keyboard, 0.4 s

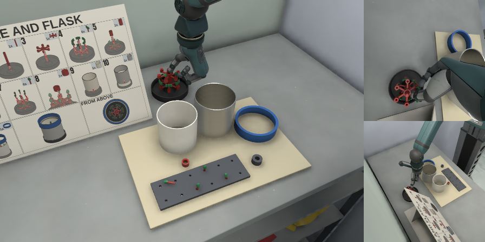R -10 501 659, -57 78 26, 72 63 -30, 11, tips 21 15 125, 20 41 114, 6 40 64. Base. Camera 573, 0 72 70, 100 1 0

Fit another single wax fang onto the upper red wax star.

> d2 r21 s3 q2 thumb -1 0 0
